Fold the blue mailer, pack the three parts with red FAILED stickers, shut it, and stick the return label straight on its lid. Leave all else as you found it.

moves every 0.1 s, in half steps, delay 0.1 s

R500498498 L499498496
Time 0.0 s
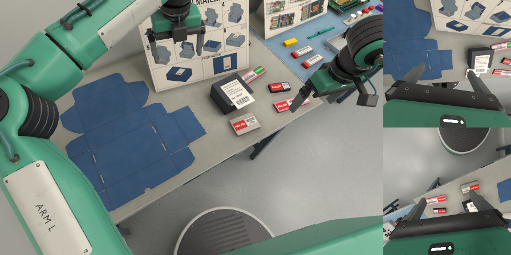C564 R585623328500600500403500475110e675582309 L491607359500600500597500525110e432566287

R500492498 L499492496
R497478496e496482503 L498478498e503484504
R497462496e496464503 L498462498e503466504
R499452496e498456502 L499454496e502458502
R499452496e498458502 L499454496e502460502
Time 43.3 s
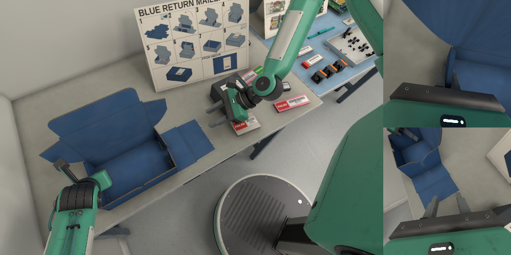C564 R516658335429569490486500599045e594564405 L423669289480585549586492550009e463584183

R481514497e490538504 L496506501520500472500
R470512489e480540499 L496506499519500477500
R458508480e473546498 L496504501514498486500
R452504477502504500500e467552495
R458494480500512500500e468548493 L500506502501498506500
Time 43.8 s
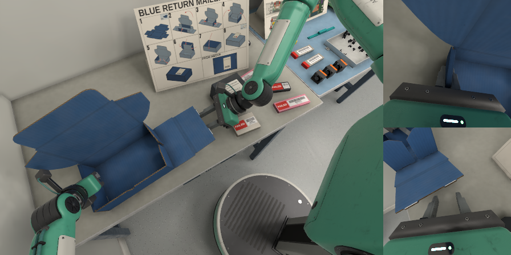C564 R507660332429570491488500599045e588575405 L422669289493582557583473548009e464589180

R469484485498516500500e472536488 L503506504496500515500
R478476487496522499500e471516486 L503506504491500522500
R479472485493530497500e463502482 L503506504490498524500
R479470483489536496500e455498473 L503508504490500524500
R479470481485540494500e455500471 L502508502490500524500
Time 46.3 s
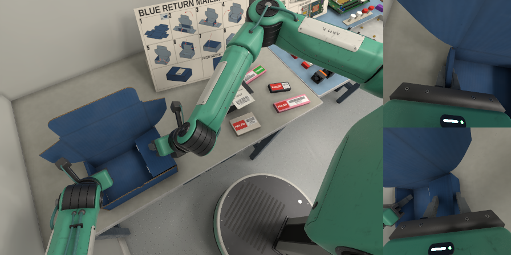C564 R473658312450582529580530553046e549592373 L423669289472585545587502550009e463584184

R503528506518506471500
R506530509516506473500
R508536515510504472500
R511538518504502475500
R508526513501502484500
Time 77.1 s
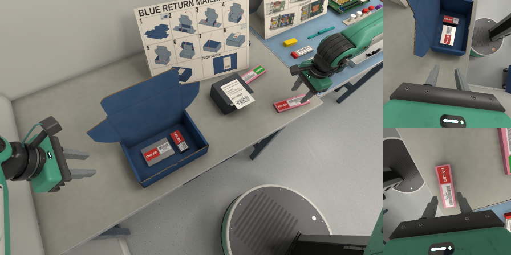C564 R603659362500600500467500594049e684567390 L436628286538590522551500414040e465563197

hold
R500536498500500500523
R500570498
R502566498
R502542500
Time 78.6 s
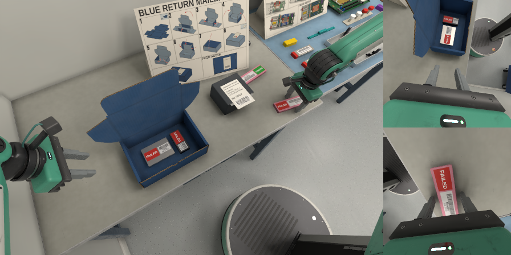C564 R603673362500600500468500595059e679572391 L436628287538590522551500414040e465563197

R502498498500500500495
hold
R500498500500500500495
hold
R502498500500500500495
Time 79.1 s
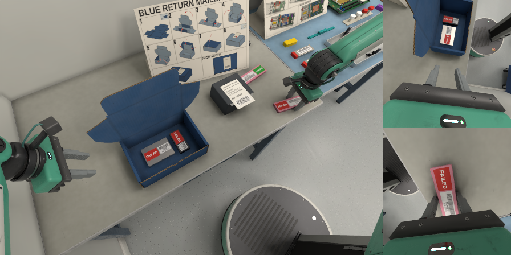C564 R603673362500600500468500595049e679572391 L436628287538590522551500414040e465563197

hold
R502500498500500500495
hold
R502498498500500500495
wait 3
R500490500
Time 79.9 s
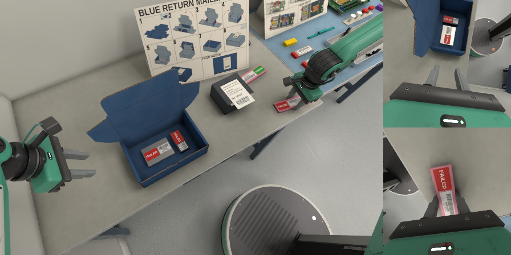C564 R603673362500600500468500595043e679572391 L436628287538590522551500414040e465563197

R500448500
R500404498e527464494
R497390492e521460495
R488396488
R462424476500498500500
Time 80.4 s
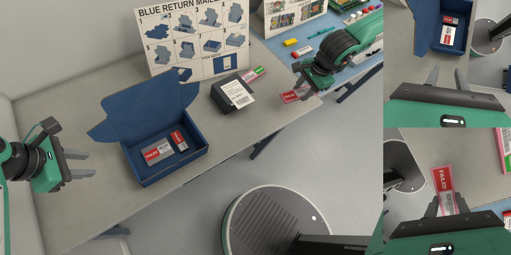C564 R602651361500600500468500595043e685565390 L436628286538590522551500414040e465563197

R435454462500496500500
R413478451500494498500
R402490445500494500500e361496528
R399494441500496502500e357498517
R401494439500496502500e359504504
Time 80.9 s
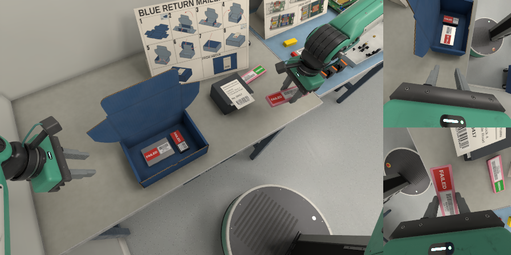C564 R578644348500600500464500593043e653563397 L436628287538590522551500414040e465563197

R401494439500494500500e364508496
R399494441500494500500e366504485
R399496441500496502500
R399494441500496502500
R400494443500494502500
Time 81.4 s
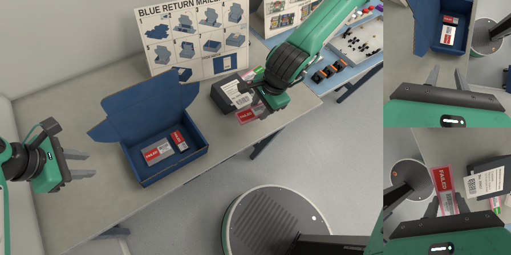C564 R549643331501600500459500591043e617565392 L436628286538590522551500414040e465563196

R400494445498494502500
R399498451498496502500e401508449
R396500458500496502500e406504446
R395500464500494502500
R392502469500494500500
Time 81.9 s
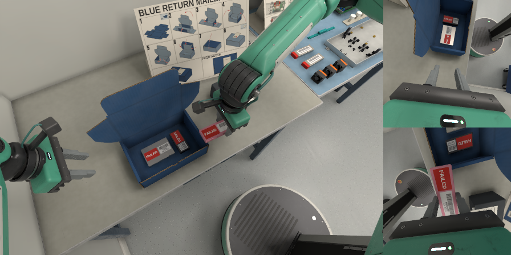C564 R520643318500600500455500589043e589567377 L436629286538590522551500414040e465563196

R390502471500494502500
R390504473500494502500
R391504475500496502500
R395508476500496502500
R416530481500496502500
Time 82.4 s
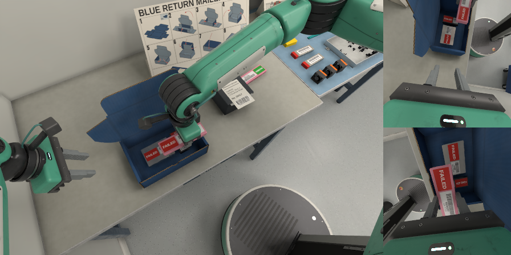C564 R489645310501600500450501587043e568571356 L436628286538590522551500414040e465563196

R441556487
R471586499
R497602505
R505578505500498502500
R505542503
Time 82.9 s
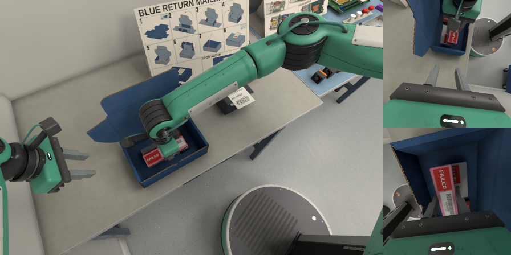C564 R480667307500600499449501586043e563584344 L436628287538590522551500414040e465563196

R505520503
R504510501
hold
R504502501
hold
hold
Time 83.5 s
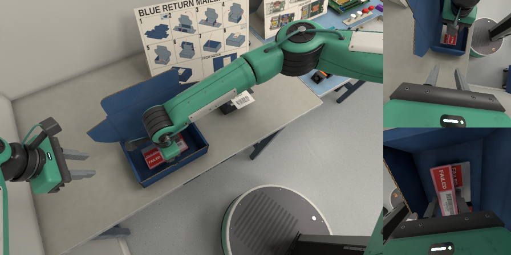C564 R481669307500600500449500586043e563585343 L436628286538590522551500414040e465563196

R502450502500500500510 L493474542
R504402501 L483450584e498486600
R515388506498500502500 L480444600e504482623
R530404507497500505500 L477452597
R547438513495500507500 L474474579
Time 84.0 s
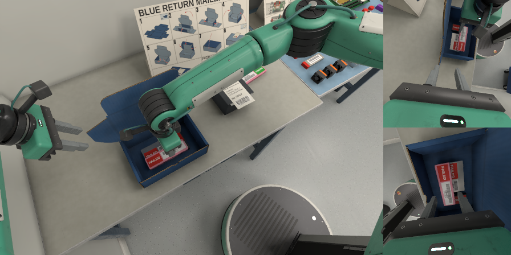C564 R483648309498600499449500586053e566573352 L430618306538590522550500414040e466560220

R563476516493500509500 L471496561
R574492519494500511500 L474508553
R591492522492500513500 L488534536
R608492527490500516500 L503560516
R616492530489500518500 L508546501
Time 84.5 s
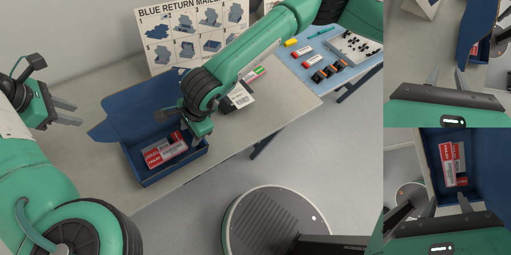C564 R505644315486599492449499586053e586570374 L425625319538590522550500414040e474566244

R617490532489500518500 L506514497
R597482539489500518500 L505498495
R570472545489500518500
R529458554488500516500
R491448560490500514500
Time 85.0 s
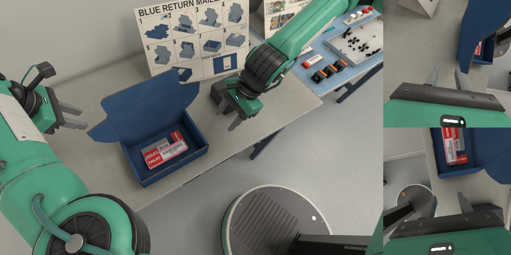C564 R527637326468593482449500586053e618571391 L425627319538590522551500414040e474568244

R462438565492500511500e530478511
R444434570495500509500e505476503
R434436571497500505500e483478497
R430442566498500502500
R427466538496500511500
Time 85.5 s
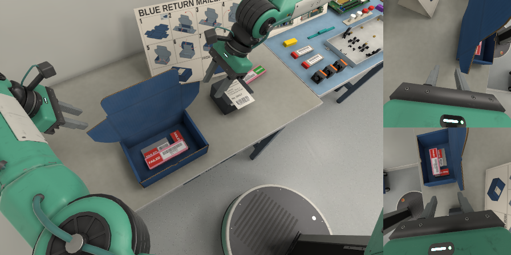C564 R511621346462590477449500586053e619565392 L425627319538590522551500414040e474568244

R427494502489500522500
R429516477484500529500
R431526462481500533500
R432530456479500536500
R434528456481500533500
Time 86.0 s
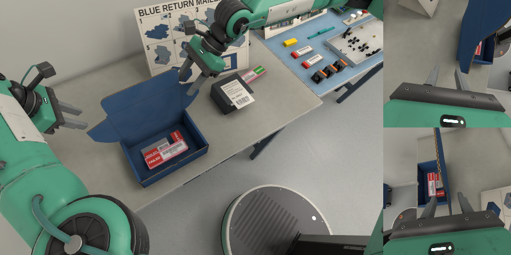C564 R489625339439570463449501586053e613578389 L425627319538590522551500414040e474568244

R459516470487502522500
R488506486
hold
R506498497500500502500
hold
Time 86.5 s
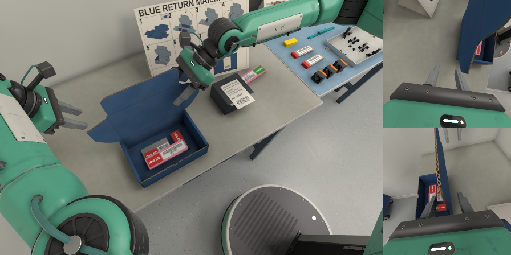C564 R485626337434564461449500586053e611584387 L425627318538590522551500414040e474568244

R502500498
hold
L508498497
R504498497 L509496494
hold
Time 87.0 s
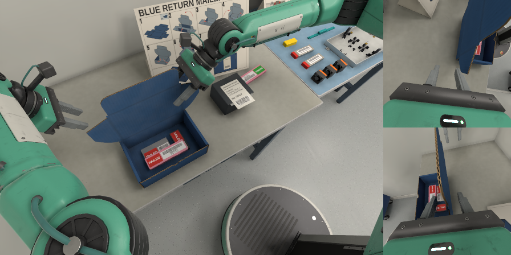C564 R485626337434564461449500586053e611584387 L425627318538590522551500414040e473568243

hold
hold
R502500502500500500493 L510504496500500500516
R504500501 L515508492e495500497
L514508488
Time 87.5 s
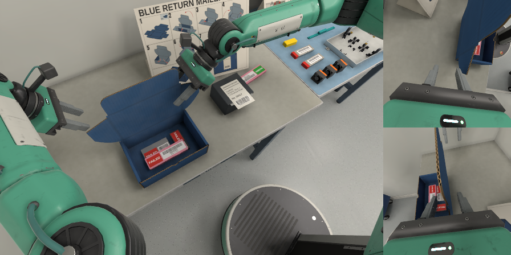C564 R485627337434564461449500586046e611584387 L426629318538590522550500414056e472567240

R504496499500500500493 L514506486
R502498500 L525506478502500498500
R502498500500500500493 L538500470503500493500
R502498498 L548498470506500489500
R502496498500500500493 L555496479510500484500
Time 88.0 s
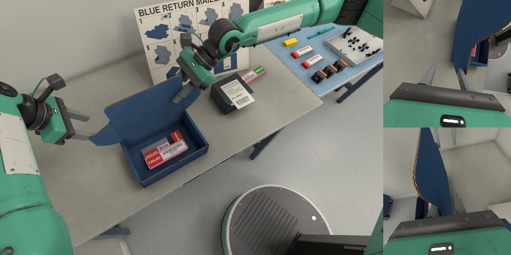C564 R485627337434564461449500586033e611584387 L434630312542587525551500414056e468567225

L560496492513500478500
R502498502500500500493 L564498506514500473500e501522480
L560498519514500473500
R504498501500500500493 L553496530516500473500
R504498499 L545498537515500477500
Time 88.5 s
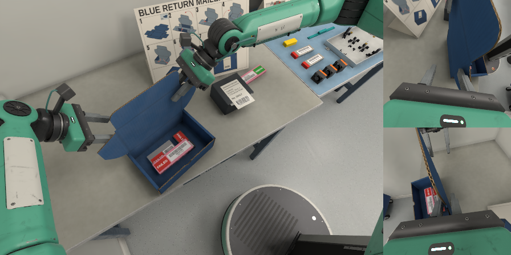C564 R486626337435565461449501586013e611584387 L449629314560572535551500414056e467574218

R500498502500502502495 L537498539511500482500
L522498525
hold
R500498500502504500497 L504498499
R498498500502504502497
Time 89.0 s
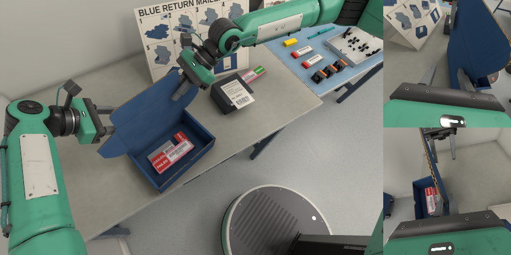C564 R486626336435564459448501585010e611585387 L453630320566565539551500414056e468578222

R498500502502504502540 L505498495500496500493
R499498504500506500540 L520500474500482500500e489496441
R500498500500504500532e494492501 L537500452500468500493e488492385
R511492502506494497500e496488501 L540496445500466500500e492494386
R531478519512472488500 L527494467500480500493
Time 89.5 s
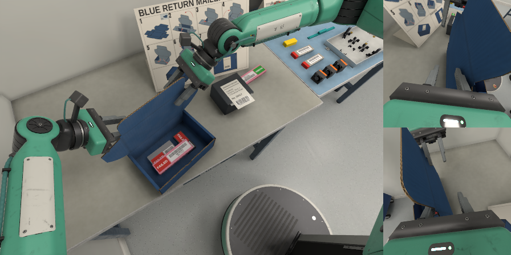C564 R486626337436565460447500585056e611583387 L459630312557564551566500425042e466576201

R553468540517462477500 L513498492
R562460557523476468500 L505500503500500500493
R551464567527492467500
R518478572522498476500 L503496495500502500493
R493504570516500483500
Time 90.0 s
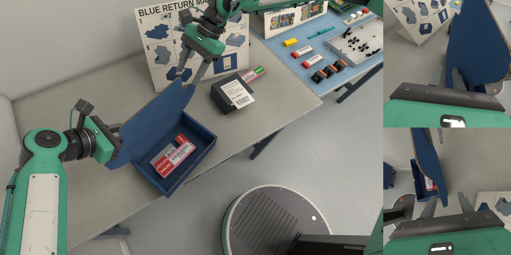C564 R497618353462586465432500573056e610569389 L460630311556565552568500426020e466576199

R488532551510500488500 L500498500500500500493
R497548529505500493500
R508552509504500497500 L504498499500500500495
R517542491502500500500
R522520470498500502500
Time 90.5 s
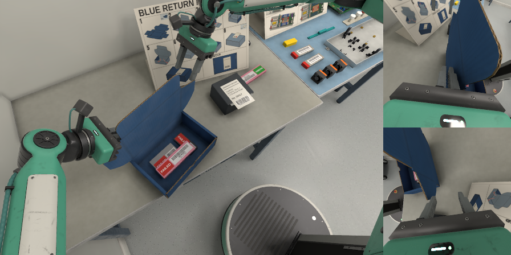C564 R496630360468590470432500573056e607573387 L460630311556564552568500426006e466576198

R521504454495500507500
R512498447490500512500
R501498445486500514500
R489500443483500519500e504526497 L502498500500500500504
R475498443479500522500e499536492 L502498500500500500504
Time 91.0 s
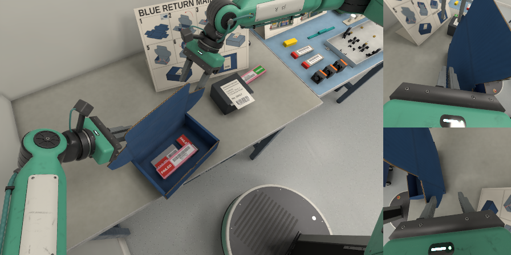C564 R497630346458582461432500573056e612578388 L460630311556564552568500426010e466576199

R464498451479500524500 L502498500500500500497
R457498462479500522500
R455498473483500519500
R461498484488502514500
R481498493
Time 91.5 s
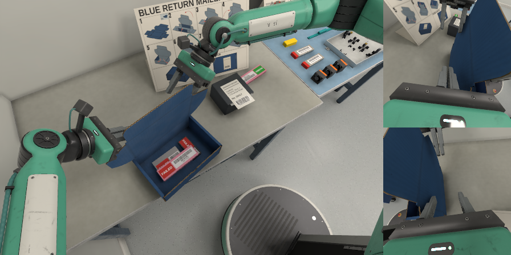C564 R486630337444565448432500573056e608589384 L460630311556564552568500426005e466576199

R498498498498500502500
hold
hold
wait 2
R504496501 L502498502
L500498502
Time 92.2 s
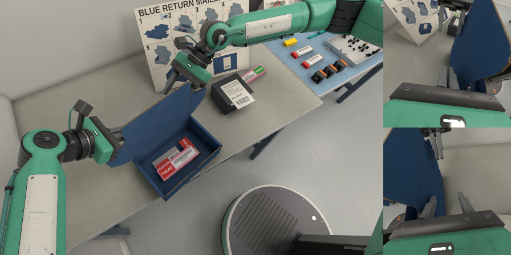C564 R485630337444564448432500573056e608589384 L460630311556564552568500426005e466576199

R504496501
hold
hold
R524498472500502500493 L504498499500500500540
R542500449 L506498497500500500540
R536498460 L515496479500500500540
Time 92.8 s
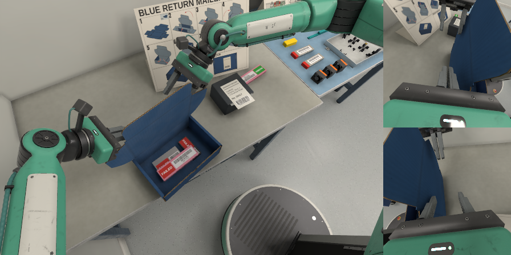C564 R488630333444564448433500574049e611588385 L460630311557564552568500426017e466576199

R516498483500500500493 L514494461499502504522
L475486445485502519500
R502500498500500500493 L436472439469500533500e493438495
L421452460467500536500e493430519
R504498501498500500493 L427436489473500531500e495442541
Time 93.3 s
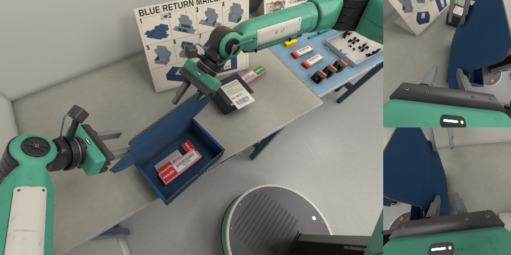C564 R491630329443565449433500574035e612588386 L452626299545580541567500426050e466565194

L446428519476500526500e496442565
R504498499500500500493 L468428542476500526500
L514438561473500531500
R504496499500500502493 L558454570469500535500
L582470572471500533500e518444596
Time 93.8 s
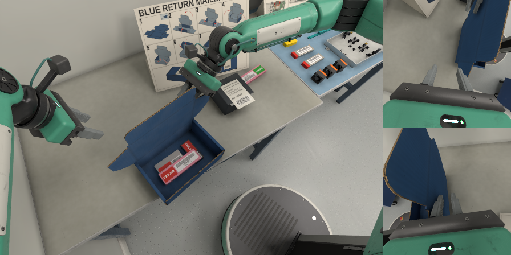C564 R491630329443564448433500574013e612589386 L447608311517597516567500426050e466549213

R504498499500500500495 L590482571478500526500e522454598
L594492566483500519500e525468593
L589498552486500514500e525478581
L579504510e511486533
L566510467498500502500
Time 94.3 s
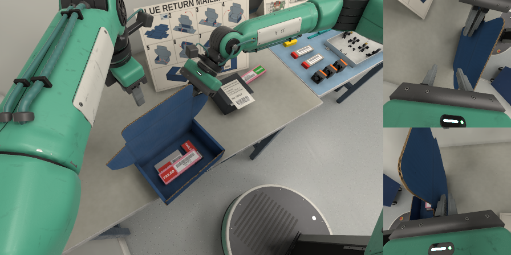C564 R492630330443564448433500574006e612588386 L471606325500600500567500426050e472539231

L550532447
L539552453
L529566467
L521564478e493528495
L512540488
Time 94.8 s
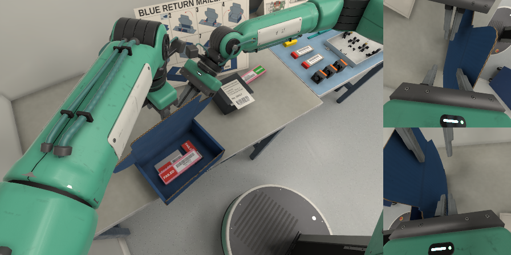C564 R491630329443564448433500574006e612588386 L480618315500600500567500426050e469544224

hold
hold
hold
L502498498
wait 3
R500498498
hold
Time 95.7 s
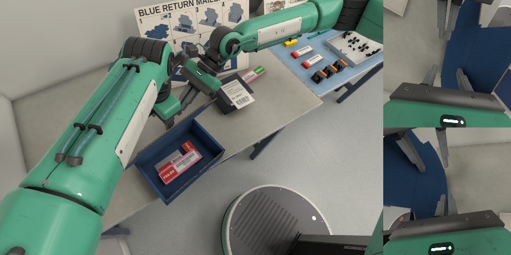C564 R492630329443564448433500574006e612588386 L481622314500600500567500426050e469545224

hold
hold
R536470512524504498534
R569442527548508496500
R583430535556510497500
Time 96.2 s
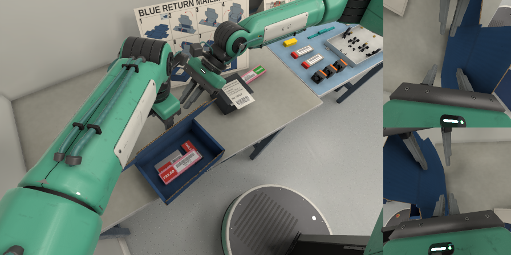C564 R498624333443573462435488575034e616577390 L481622314500600500567500426050e469545224

R582438529552510496500
R568460507538508496500
R552488484522504497500
R535510466506500501500
R515522455495496507500
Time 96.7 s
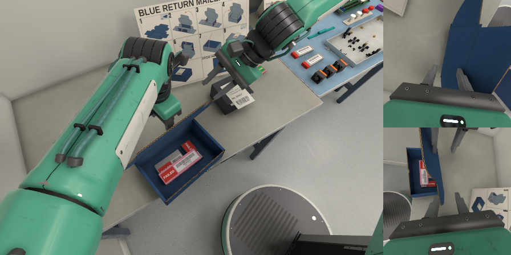C564 R515617332442581488439467572040e622565393 L481622314500600500567500426050e469545224

R480532453486492516500e489546494
R448538456479488524500e482562489
R434542458476486528500e477570483
R437538461478488528500
R462522478486494516500
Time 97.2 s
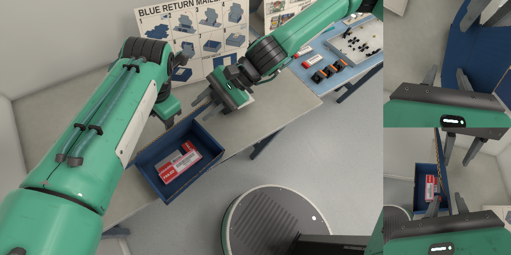C564 R502627321430563468438467571040e618581390 L481622314500600500567500426050e469545224

R489504492495498507500
hold
hold
R500498500500500500460
hold
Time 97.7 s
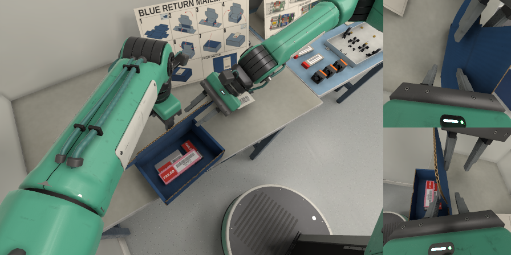C564 R500628320428561466438467572030e618583389 L481622314500600500567500426050e469545224

R500498498
hold
hold
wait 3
L466498526500500500506
L427498550e509512545
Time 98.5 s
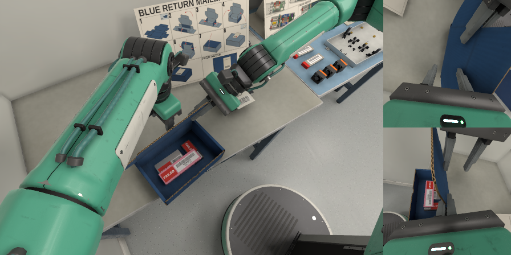C564 R500628320428561466438467572003e617583389 L480622315500600500567500426052e469546226

L413502552502502498500e509520545
R500500500 L411504539507506493500e505528530
R495496505495502497500 L407508515514510486500
R486492514491506493500 L404510493519512479500
R480492526486510490500 L400514480520514472500
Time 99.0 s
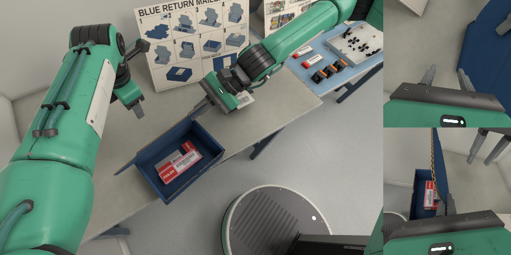C564 R499628321430562464438472573003e616581389 L455623325509599506563499422056e469554230

R475490534484512488500 L401514475522516472500
R475492536484512488500 L416514479521514476500
R479492534486512490500e485490496 L432510483517512479500
R483492531487512492500 L443506485514510484500
R485494531487512492500 L466502489509506491500
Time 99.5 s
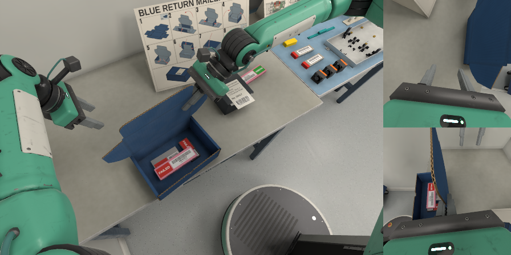C564 R493627329435564460442491581003e614578389 L431627319535591520552499415056e471567237

R486496527489510494500 L493500495
R491496520493510497500
R494496513496510501500
L504496497
hold
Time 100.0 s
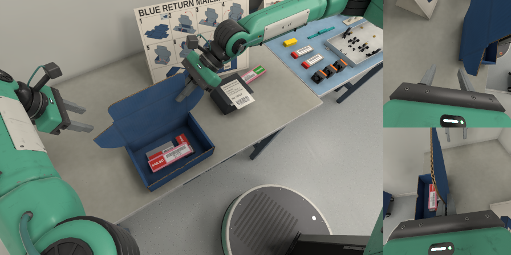C564 R489626335434564461449500586003e613578389 L428628318538590522551500414056e472568239

hold
hold
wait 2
L505496495
hold
hold
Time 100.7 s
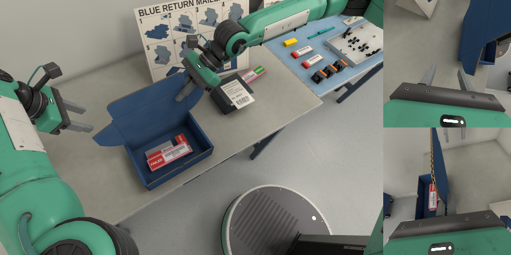C564 R489626335434564461449500586003e613578389 L428627318538590522551500414056e471568238

hold
L519508481500498500500
L532516462e479502432
L537510455504498497500e479498431
L543500463505500493500
